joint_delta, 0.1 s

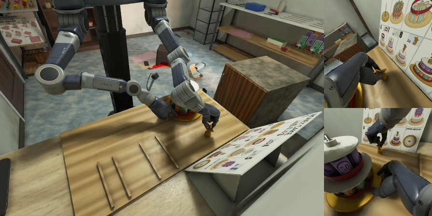R joints 29 65 -105 89 36 -28 91, 498 78 44, -11 63 -77, 98 17 0, 28, tips 15 17 125, 15 76 126, 7 44 74, -10 40 66, -22 39 59. L joints -6 66 -48 33 -1 -94 112, 686 158 72, 23 6 -97, -16 -98 -10, 0, tips 15 -39 123, 16 -55 124, 6 -43 72, -10 -40 64, -21 -39 58. Torso joints 521. Base. Camera 946 -282 607, -60 40 -69, 52 85 5

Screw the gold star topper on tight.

R500499501501498499501499t500500500i500500500m500500500r500500500l500500500 L501504501506500493496500t503481492i504518492m500500497r500499498l500499498 B500500500
